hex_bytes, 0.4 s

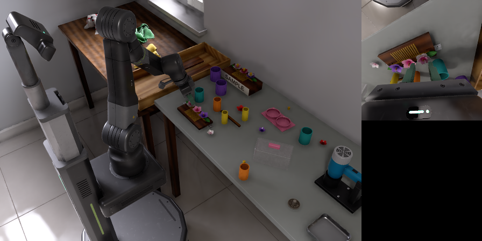R -1 1001 1200, 32 94 9, -27 0 96, 34. Base. Camera 1068, -3 69 73, 100 5 0

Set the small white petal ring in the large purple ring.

7394B27C98F8828ADB9C6800800800
